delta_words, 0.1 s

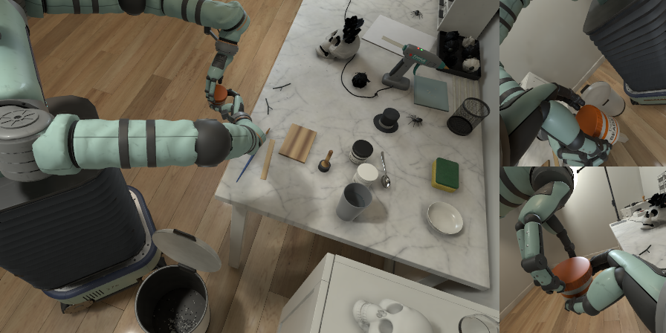R -43 771 735, -79 35 51, 51 -10 85, 44, tips 10 12 105, 17 69 106, 4 69 107. L -50 733 738, 0 100 1, 34 -1 94, 64, tips 14 0 104, 16 -76 105, 3 -77 105. Camera 1593, 6 84 54, 100 -7 0

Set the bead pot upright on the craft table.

R right 7 down 4 near 11 tipnear 1 cw 7 close 15t503543482i499480496m500475493 L left 2 up 27 away 4 ccw 3 open 16t499511499i501486499m500485499
